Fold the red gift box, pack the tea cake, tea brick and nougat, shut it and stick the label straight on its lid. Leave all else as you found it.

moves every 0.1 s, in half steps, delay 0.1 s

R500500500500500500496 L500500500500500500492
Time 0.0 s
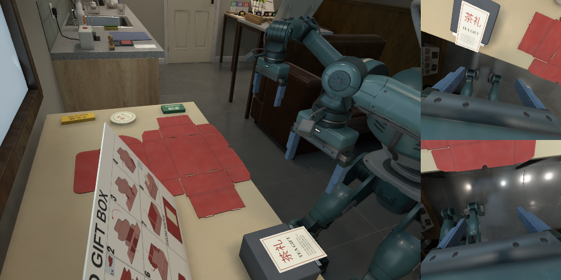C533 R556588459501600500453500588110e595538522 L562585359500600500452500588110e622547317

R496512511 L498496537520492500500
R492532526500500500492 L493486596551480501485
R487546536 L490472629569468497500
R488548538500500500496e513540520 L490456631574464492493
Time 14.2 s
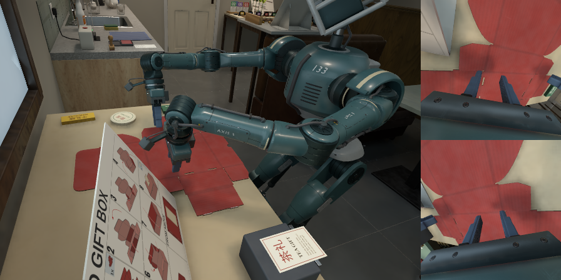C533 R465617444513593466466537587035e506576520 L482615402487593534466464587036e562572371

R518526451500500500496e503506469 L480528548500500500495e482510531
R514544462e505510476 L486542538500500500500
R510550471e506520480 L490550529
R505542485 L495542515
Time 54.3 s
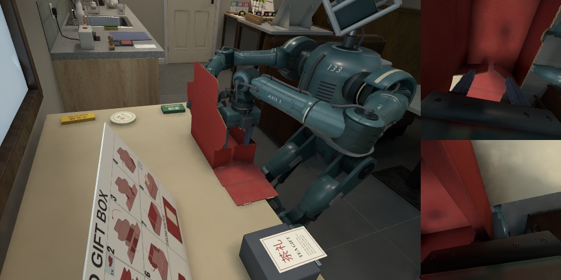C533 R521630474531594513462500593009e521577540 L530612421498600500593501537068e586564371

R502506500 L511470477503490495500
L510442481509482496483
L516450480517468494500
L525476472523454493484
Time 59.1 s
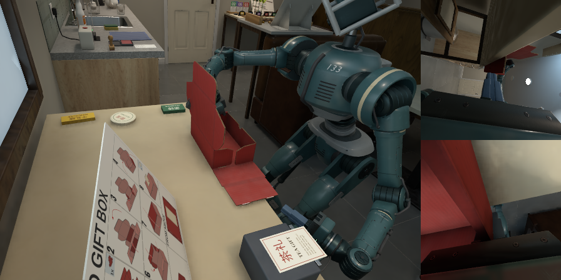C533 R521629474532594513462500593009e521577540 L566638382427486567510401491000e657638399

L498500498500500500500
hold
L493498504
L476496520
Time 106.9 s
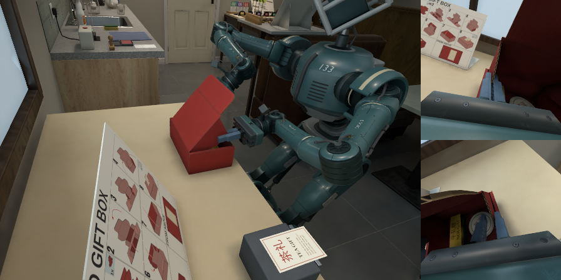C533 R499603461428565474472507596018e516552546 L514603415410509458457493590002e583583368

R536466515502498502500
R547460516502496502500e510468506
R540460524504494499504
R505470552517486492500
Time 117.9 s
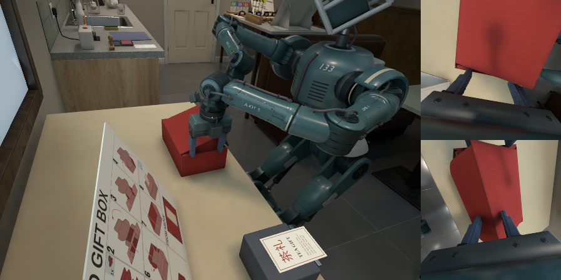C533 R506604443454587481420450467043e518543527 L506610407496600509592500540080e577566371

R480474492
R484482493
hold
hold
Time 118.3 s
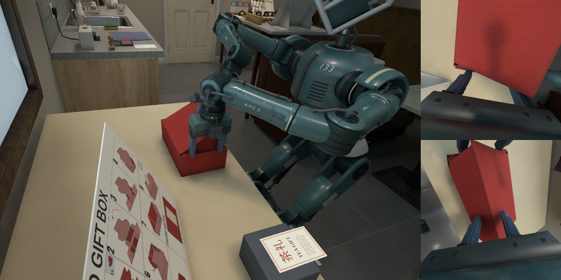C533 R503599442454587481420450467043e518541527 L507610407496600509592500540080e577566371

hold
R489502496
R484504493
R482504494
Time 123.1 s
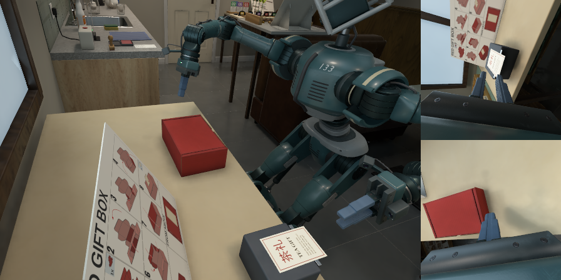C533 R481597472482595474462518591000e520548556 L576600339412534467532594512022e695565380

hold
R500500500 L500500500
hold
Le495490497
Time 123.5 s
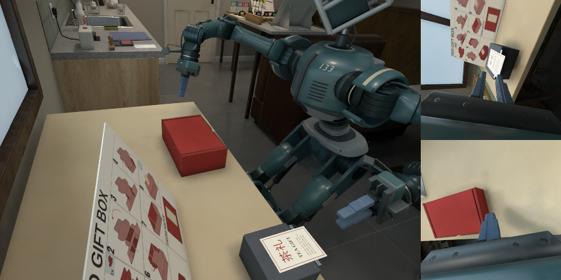C533 R481597472482595474461517591000e520548556 L576600339412534467532594512022e695565380

Le497478497
Le495472495
hold
Le493480495
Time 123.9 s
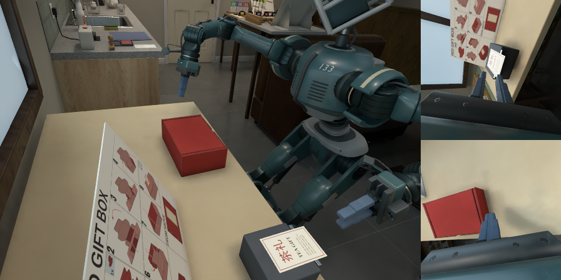C533 R481597472482595474461517591000e520548556 L576600339412534467532594512022e694561379

hold
Le495482497
hold
Le491482496
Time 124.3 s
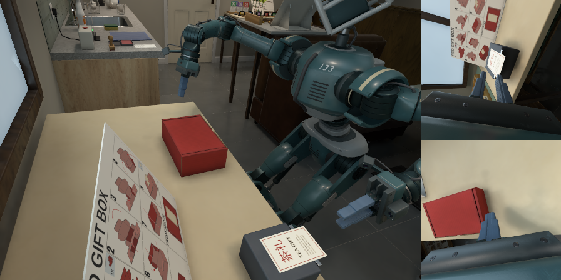C533 R481597472482595474461517591000e520548556 L576600339412534467532594512022e693557378

hold
Le493482497
hold
Le491482496
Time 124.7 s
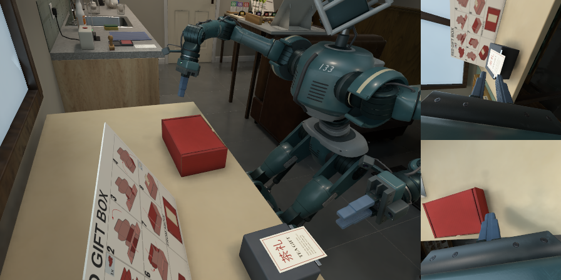C533 R481597472482595474461517591000e520548556 L576600339412534467532594512022e692554378

hold
Le491478496
Le489476496
Le489474496
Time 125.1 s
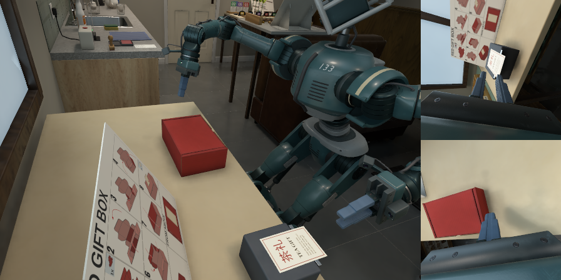C533 R481597472482595474461517590000e520548556 L576600339412534467532594512022e690549377

Le487474497
Le487470497
Le478466495
Le474462493
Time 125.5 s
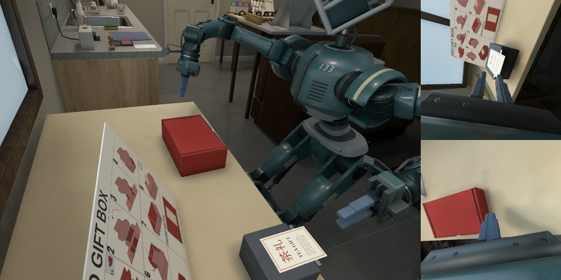C533 R481597472482595474461517591000e520548556 L576600339412534467532594512022e688544376

L495512497496500509500e478488482
L489526496492500520500e483526469
R500500500 L487534497491500525500e484548463
L487534497492500526500
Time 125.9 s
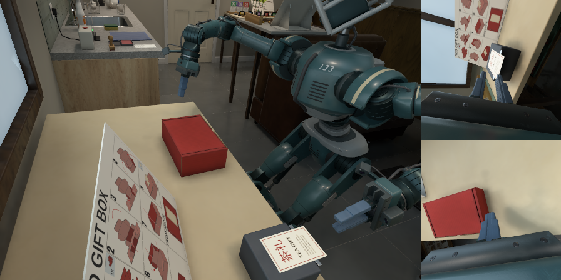C533 R481597472482595474461517591000e520548556 L574604339409522466521598508022e682545371

L485534497490500527500
L480534494489500525500
L469528488492500520500
L456520485497498513500
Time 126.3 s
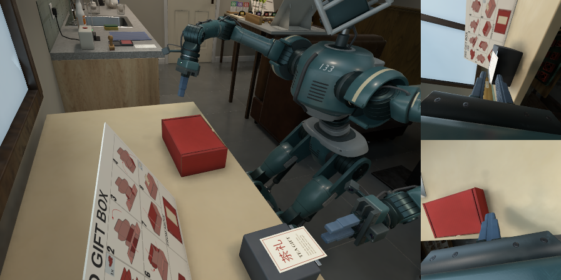C533 R481597472482595474461517591000e520548556 L570611337406503465502600501022e674556361

L456510485
L464504485498500500500
L479500490
L491500498500500500500
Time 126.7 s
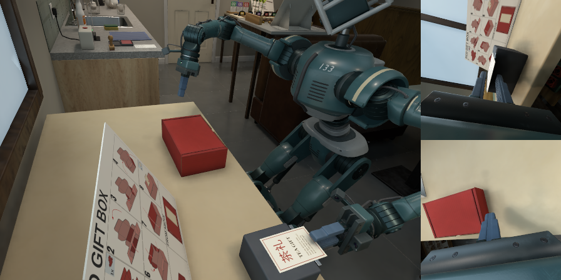C533 R481597472482595474461517591000e520548556 L562612334406500465500600500022e669561358

hold
L500500500500500500478
L502500500
hold
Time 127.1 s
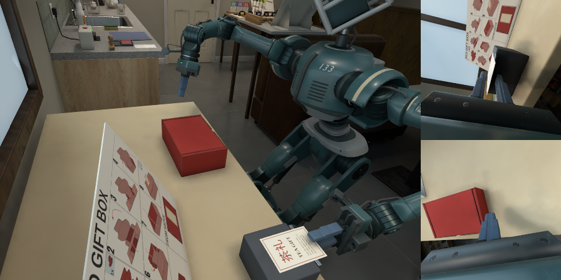C533 R481597472482595474461517591000e520548556 L562612334406500465500600500013e669561357

hold
hold
hold
hold
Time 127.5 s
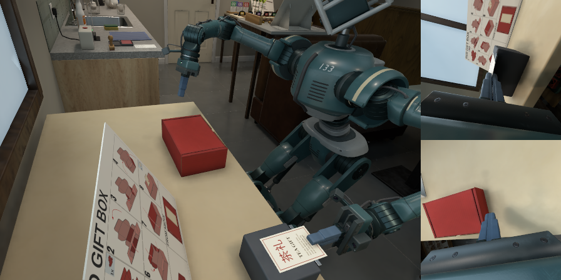C533 R481597472482595474461517591000e520548556 L562612334406500465499600500000e669561357

hold
R498500492500500498500 L502466502
R498502484499500496500 L503430503
R500500482 L491408514
R500500480500500498500 L468412530500498500500
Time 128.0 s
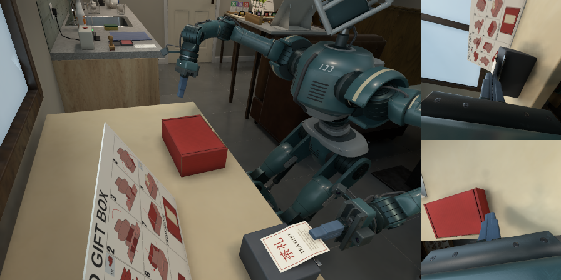C533 R480597470484595474461518590000e519548554 L562605335406500465500600500000e672558360

R498502480499500496500 L440440554502498498500
R496502480 L423472579501500496500
R496502480498498498500 L416490592501500496500
R498502482498498498500e497498484 L416494594501498496500
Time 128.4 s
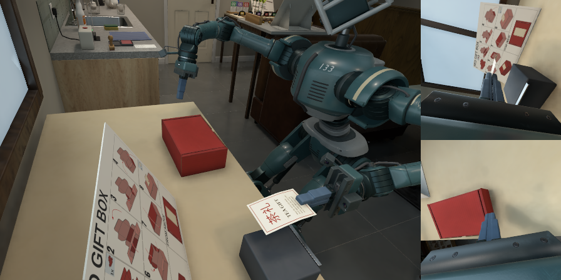C533 R480598466486595474462519590000e518548550 L551592346407502464502600501000e670558359

R498500482499500496500e498494482 L421496597503498495500
R498500480499500496500 L426498598
R498500480 L428500600501500496500
R498500482498500498500 L431500603501500494500e364570495
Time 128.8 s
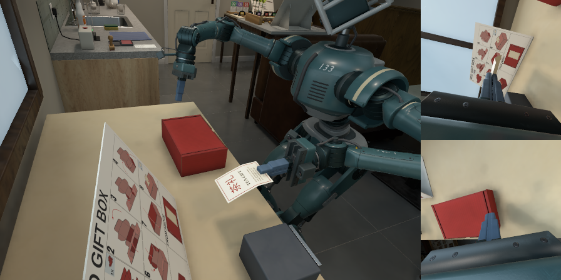C533 R479598462488595473462521590000e517548546 L534591367407505463505600503000e649573350

R498500482498500498500 L436500607501498496500e355562510
R498502482499498496500 L438502610501498496500e350558527
R498502480 L441506611503498495500e354552543
R498502482500500498500 L445506613503500495500e362546559
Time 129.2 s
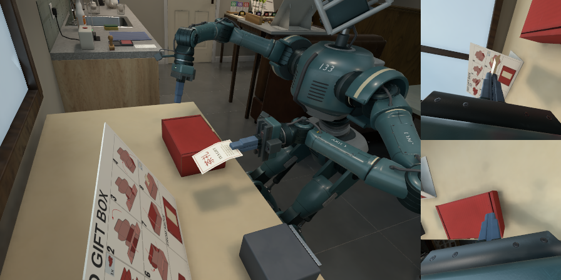C533 R479598458490595472461523589000e517548542 L520591389408509462509600503000e619587352

R498500482498500498500 L452508615501500496500e371540574
R498500482497500497500 L454508617501500496500e381532584
R498500480 L459510618503498495500e392528594
R498500480500500498500 L463512619503498495500e403522599
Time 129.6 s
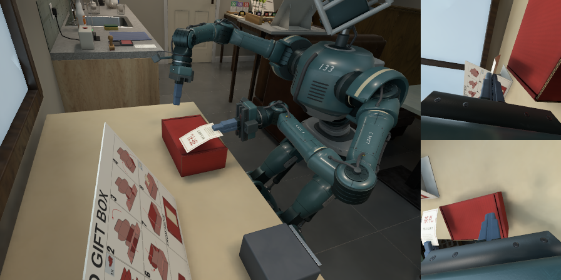C533 R479598454492595471462524589000e516549538 L509593414408513462512599505000e590596367

R498500482500500498500 L468514622503500495500e417518605
R498500484497500497500 L472514613e433512603
R500502490 L483508571502500498500
R499502494 L495502526
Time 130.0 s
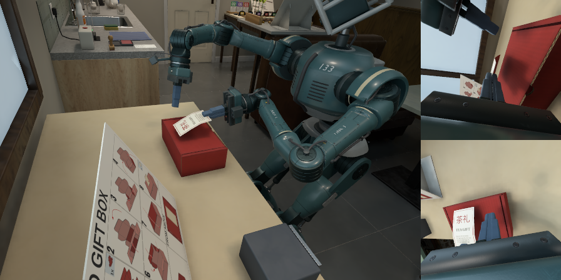C533 R478598450494595470462526589000e516550534 L501596441409517461516599507000e570600392

R500500498
hold
hold
hold
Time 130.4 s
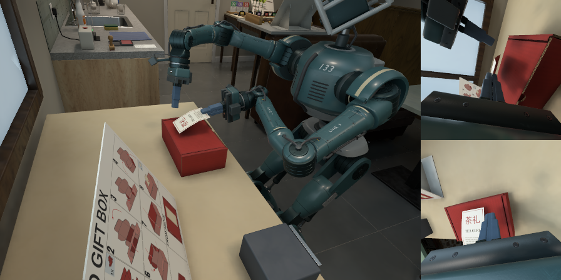C533 R478598449494595469462526589000e516550534 L501596442410518461516598507000e570600392

R508506482 L496510499
R516512464 L493522497
R520514452 L496528499
R521514454 L500528500
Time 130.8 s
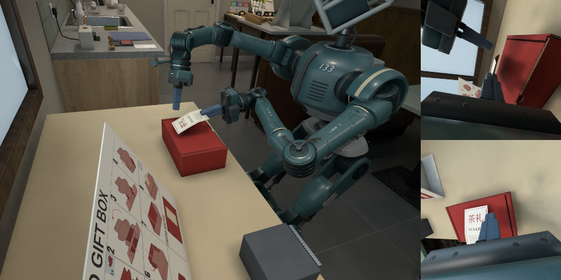C533 R480600444494595469462526589000e516551529 L500599442409517461516598507000e571602392

R519516457 L505526503
R518520459 L507524503
R514530470e500506471 L507526503
R506538482 L507526503
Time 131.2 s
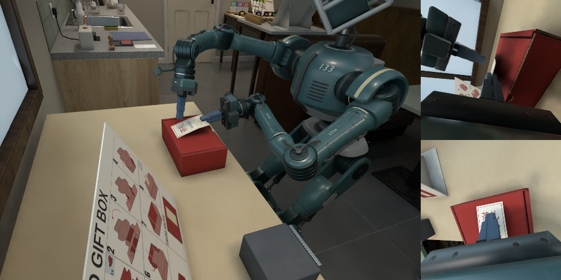C533 R484603436494595469462526589000e516552523 L501604442409517461516598507000e572604392

R503542493
R500542498 L500506502
R500526500
R500510500
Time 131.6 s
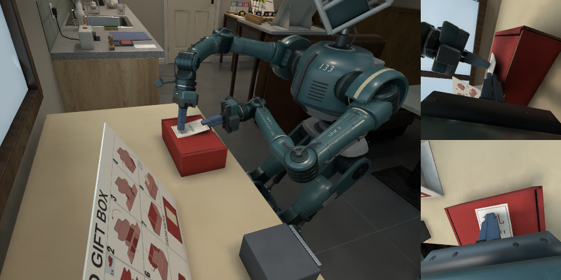C533 R485611434494595469462526589000e515555521 L502607443409517461516598507000e573605392

R500510500
hold
L500498500500502500514
L500492500
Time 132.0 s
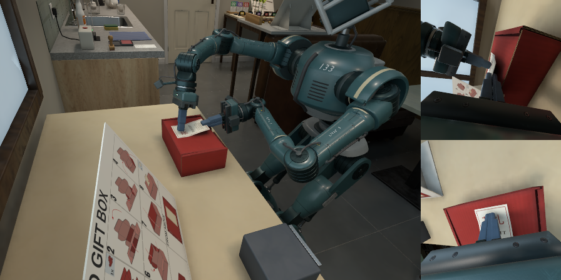C533 R485612434494595469462527589000e515555521 L502607443410517461516598507000e573605392

R500512500 L502488502
L507490503
L518494508
L540496514
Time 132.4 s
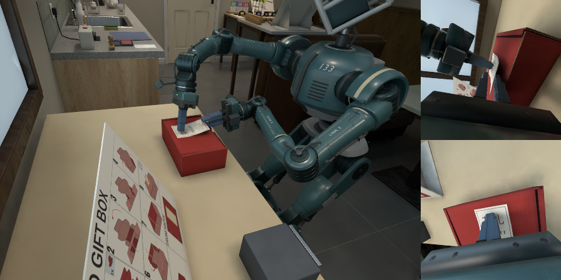C533 R485612434494595469462527589000e515555522 L503605443409517462516598507014e573605392

L560496513500498498506
L556490484504498491500e510500481
R500508500 L539482446507500484510e522486450
R500494500 L530478424509500477500
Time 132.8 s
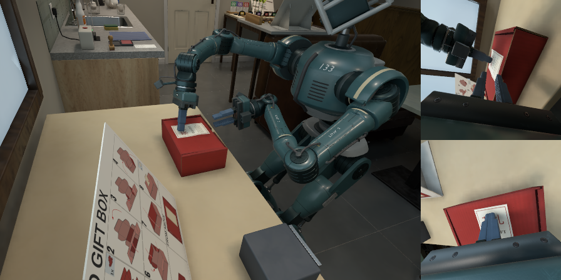C533 R485612434494595469462527589000e515555521 L513604444410520462519598508020e574606391

R507478503502498500500 L531478419509498477507
R534480513 L534478421509498477500
R557494524e499478543 L535478425509500477505
R544518521 L532480431510500479500
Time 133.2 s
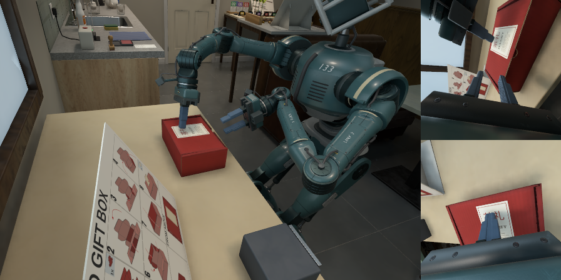C533 R490609436494595470461526589000e515552526 L521599425415539464536592515039e585602374

R518530508 L527482439508498482500
R504526501 L516490462504498489500
R500508500 L505496487
R500492500 L500500498500500500500
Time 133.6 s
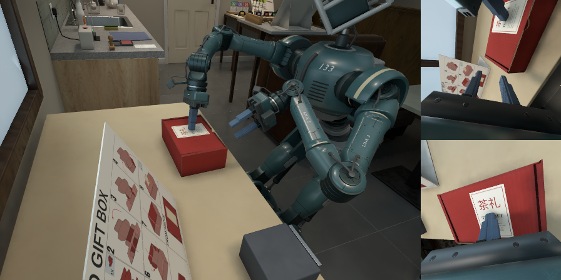C533 R494612438494595469461526588000e515553528 L526596415420550466546587519040e591599368

R507478503
R534480513
R557496524
R543518519e501492524
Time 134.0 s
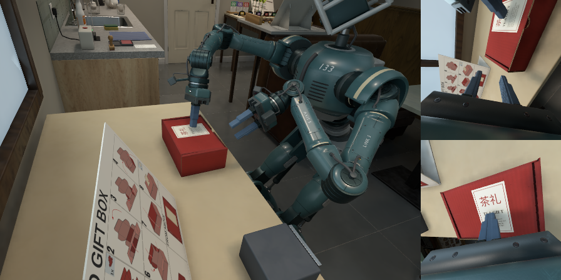C533 R497609439494595470461526589000e515551530 L526596415420550466546587519040e591599368

R516530507
R502522502
R500510500
hold
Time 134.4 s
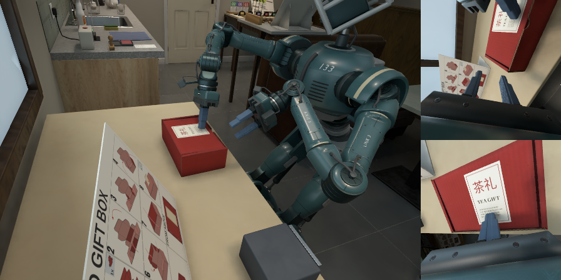C533 R503612441494595469461526588000e515551533 L526595415420550466546587519040e591599368

hold
hold
hold
L498502498
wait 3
R501470504
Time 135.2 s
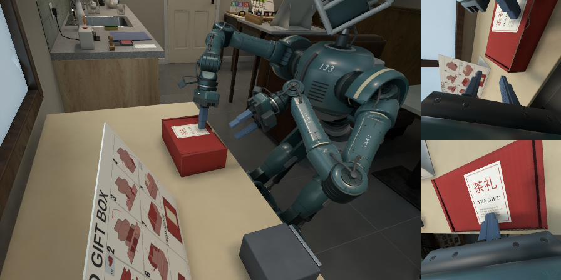C533 R503612441494595469461526588000e515551533 L526596415420550466546587519040e591599368

R500432510502500500514
R495420532
R492440555500500500526
R488458568e512482563
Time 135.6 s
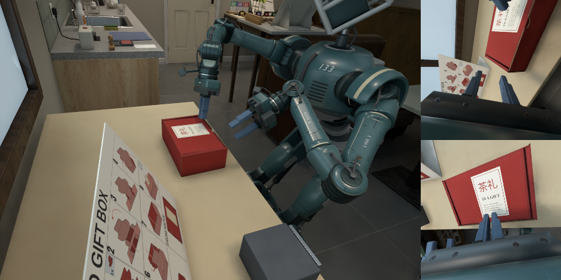C533 R502602445494595470462526589010e516547536 L526596415420550466546587520040e591599368

R488470568500500500521
R488474568
R490476564
R493484541
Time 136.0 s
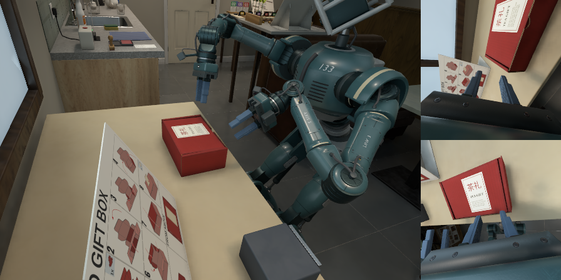C533 R500594459494595470462526589040e519545550 L526596415420550466546587519040e591599368

R499496513
hold
R500502500
hold
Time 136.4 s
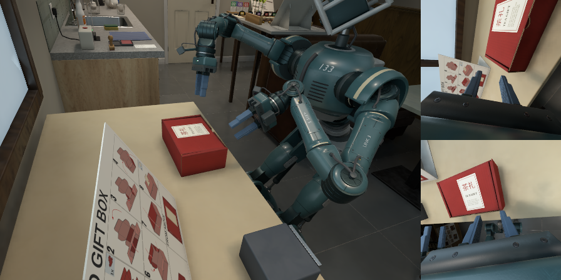C533 R499592464494595470462526589040e520545554 L526596415420550466546587519040e591599368

hold
hold
hold
hold
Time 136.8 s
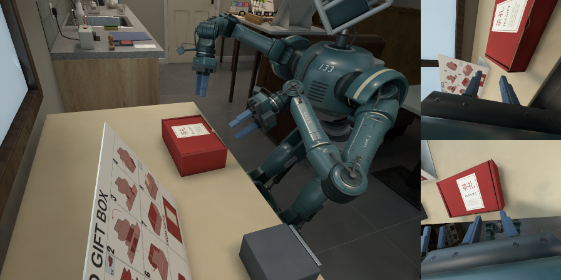C533 R499592464494595470462526589040e520545554 L526596415420550466546587519040e591599368

hold
hold
hold
hold
